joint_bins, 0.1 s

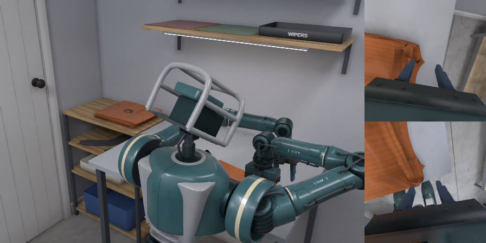R joints 113 40 -94 132 -65 92 -89, 277 -132 899, -7 -10 -99, 0 -100 10, 53. L joints 107 -7 -97 67 103 -81 73, 478 -130 899, 13 -10 -99, -1 -100 10, 52. Torso joints 244. Base. Camera -688 -550 1601, 72 58 -38, 63 -77 2

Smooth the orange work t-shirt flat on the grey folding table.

131 113 123 120 127 130 130 124 128 140 127 141 130 138 129 129 129 128 128 128
